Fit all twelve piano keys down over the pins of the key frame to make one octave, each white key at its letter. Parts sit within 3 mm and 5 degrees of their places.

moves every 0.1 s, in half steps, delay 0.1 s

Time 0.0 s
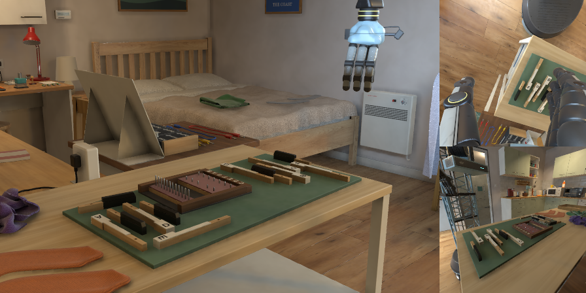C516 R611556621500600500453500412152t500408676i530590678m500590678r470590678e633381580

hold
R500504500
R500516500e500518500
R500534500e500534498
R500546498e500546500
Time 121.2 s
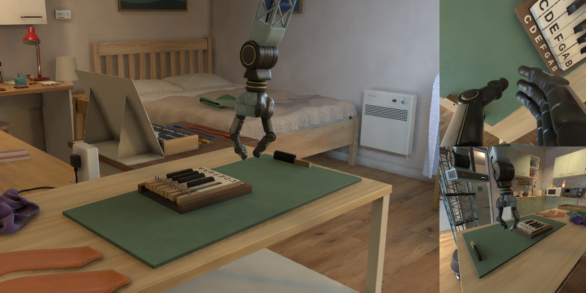C516 R527605602492600500400492496016t500479676i530519678m500519678r470518678e570432564

R586502604500442498500
R586508604500442498500
R584516600500444500500e584532576
R572522588500450500500
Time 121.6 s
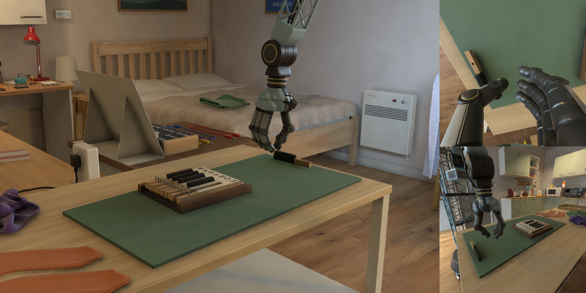C516 R548606627494600497414493449016t500479676i530519678m500519678r470518678e594438587

R556524568500460500500
R538518546502474500500
R520510524502488500500
R506502510502496500500
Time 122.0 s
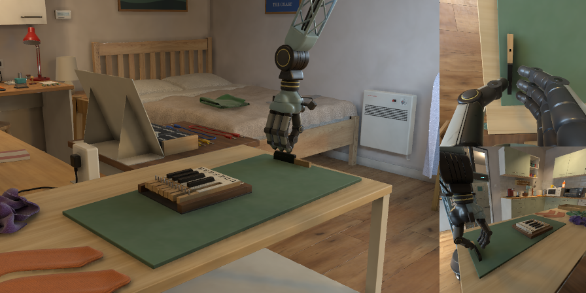C516 R557610638495600496427494432016t500479676i530519678m500519678r470518678e602443595

R502502502
hold
R500500498500500500500
hold
hold
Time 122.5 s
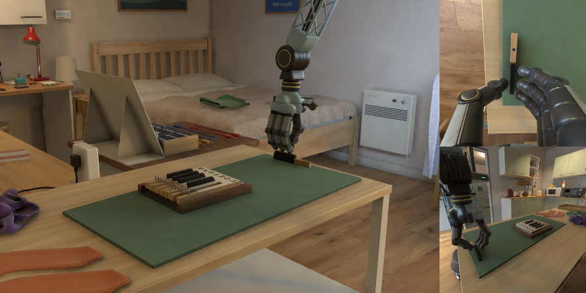C516 R557610638495600496428494431016t500479676i530519678m500519678r470518678e603444595

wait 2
R500504498
R502510498
R502518498
R500524500
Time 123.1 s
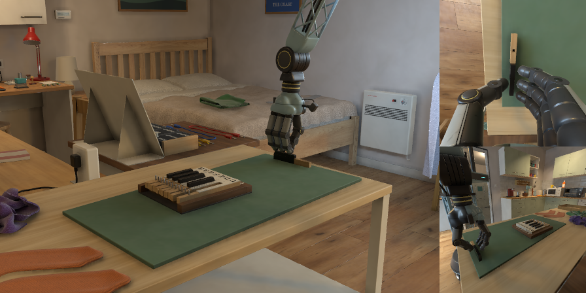C516 R557613638495600496428494431016t500479676i530519678m500519678r470518678e603445596

R500522500
R500516500
hold
hold
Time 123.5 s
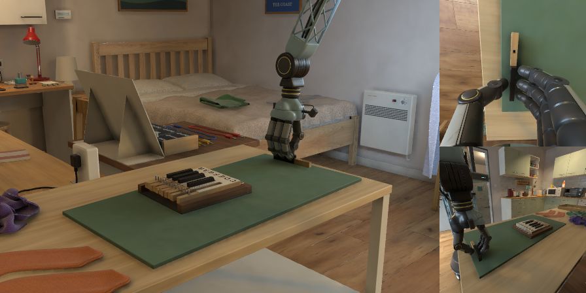C516 R557616638495600496428494431016t500479676i530519678m500519678r470518678e602448597

Rt500502500i500498500m500498500r500499500
Rt500505500i500494500m500495500r500496500
hold
Rt500505500i500494499m500495500r500496500
Rt500501500i500497499m500495500r500496500
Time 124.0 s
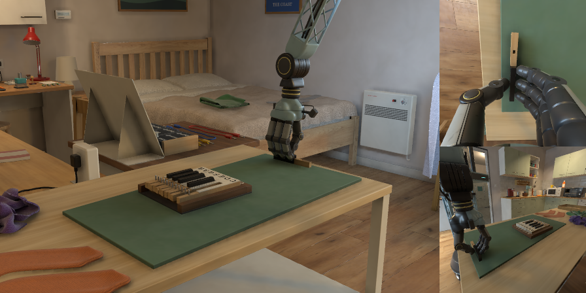C516 R557616638495600496428494431009t500483676i530514679m500515678r470515678e602448597

Rt500502499i500498499m500499499r500499500
Rt500506498i500497499m500498499r500498499
Rt500510496i500496498m500497498r500497498
Rt500511496i500495498m500496498r500496498
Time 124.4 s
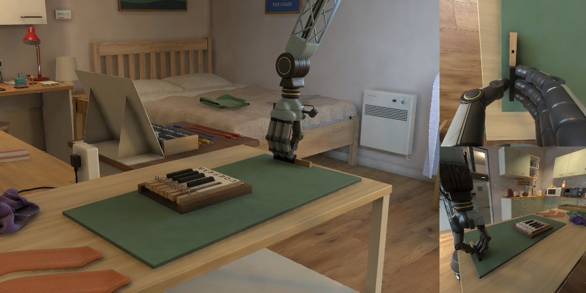C516 R557616638495600496428494431008t500483676i530513678m500514678r470514678e602448597

Ri500494498m500495498r500495498
hold
hold
R500484500
R500466500
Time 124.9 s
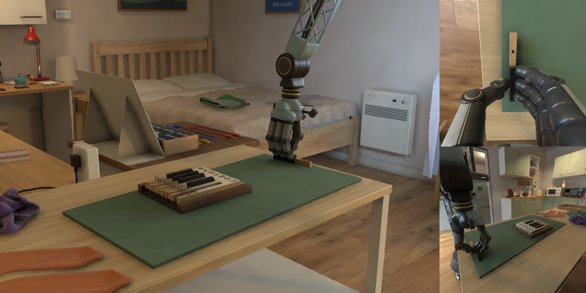C516 R557615638495600496428494431007t500484676i530513678m500514678r470515678e602447596

R498448496500502500500
R494440490500506500500
R480446472500514500500
R464458450498526500500
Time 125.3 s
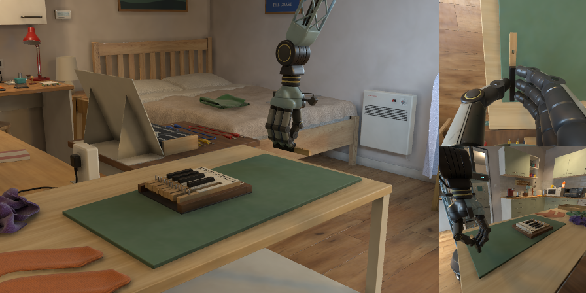C516 R555604635495600496424494435007t500484676i530513678m500514678r470515678e602437592

R444478426498538500500
R432494408500548498500
R428500400500552498500
R428498400500552500500
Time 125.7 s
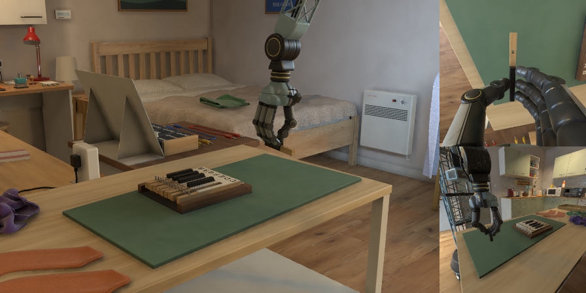C516 R541601617494600498407494464007t500484676i530513678m500514678r470515678e587431579

R430498402498552500500
R430500400498552500500
R428500400500552500500
R426500400500552500500e418494396
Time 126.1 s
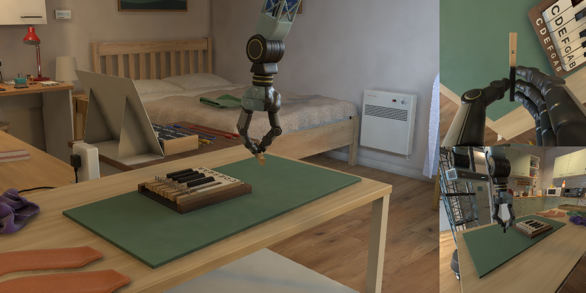C516 R528601598493600499400493499007t500484676i530513678m500514678r470515678e574429567

R428500402500550500500
R430500404502550500500
R434500406502548500500
R434500408500548500500
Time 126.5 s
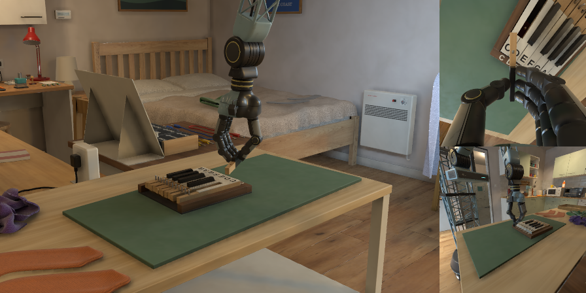C516 R510601575493600503409493541007t500484676i530513678m500514678r470515678e554428538

R434502410500548502500
R436506410502548502500
R444510420502540500500
R456510438500530500500
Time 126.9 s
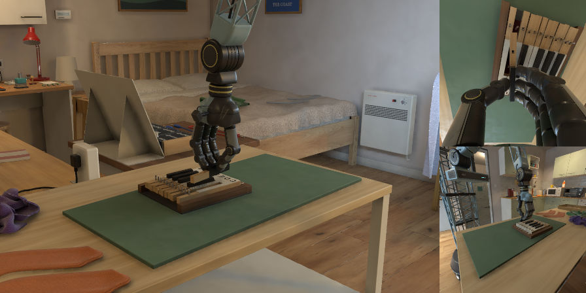C516 R497602556494600506428492569007t500484676i530513678m500514678r470515678e544432514

R472506464500520500500
R488504484500510500500
R494502492500504502500
R498500498
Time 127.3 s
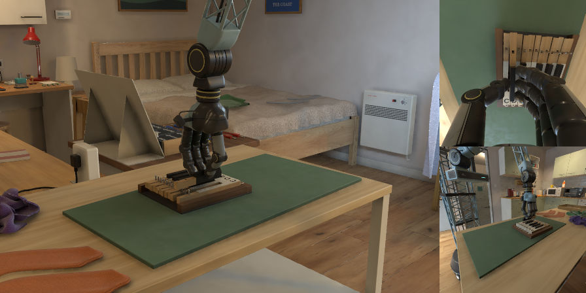C516 R493603551495600506436492576007t500484676i530513678m500514678r470515678e541435507

R502498500500500500500
R502498500
hold
hold
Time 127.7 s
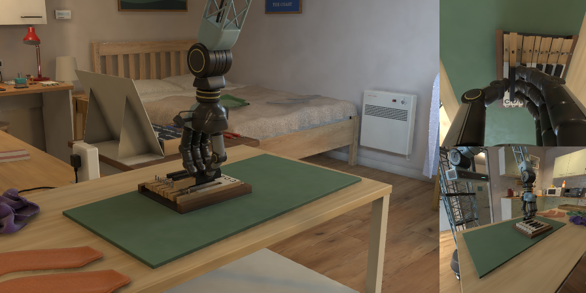C516 R492603550495600506436492576007t500484676i530513678m500514678r470515678e541435507

hold
hold
R500500500
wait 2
R500500500500502500500
R500502500500504500500
R502506500500504500500
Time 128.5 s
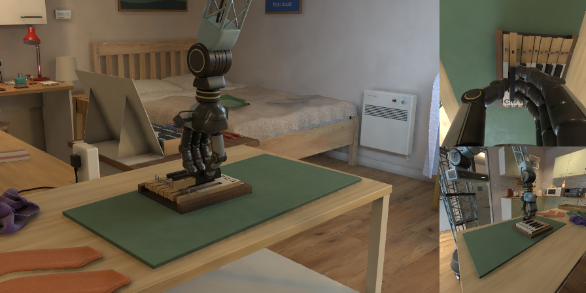C516 R492603551495600506437492577007t500484676i530513678m500514678r470515678e541435507

R502506502
R500506502
R500508500i500495499
R500510500
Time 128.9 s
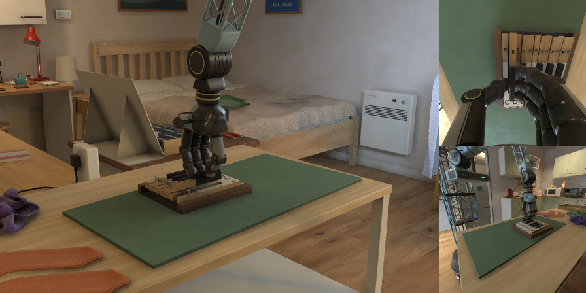C516 R493605551495600506438492578007t500484676i530513678m500514678r470515678e541436507

R500512500
R502512500
R502510500
R500508500t500506498i500497499m500497499r500497499
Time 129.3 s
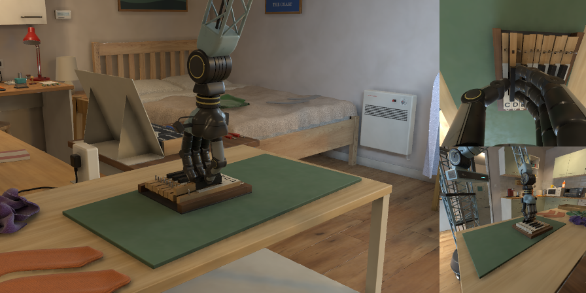C516 R493607551495600506438492578007t500484676i530513679m500514678r470514678e540438508

Rt500501500i500499500m500499500r500499500
Rt500499500i500501500m500501500r500501500
hold
Rt500499500i500501500m500501500r500501500
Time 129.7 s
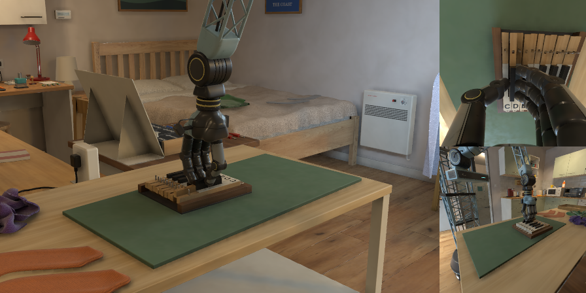C516 R493608551495600506438492578009t500483676i530514679m500515678r470515678e540439508

Ri500501500m500501500r500501500
Rt500497500i500504500m500504500r500504500
hold
Ri500504500m500502500r500502500
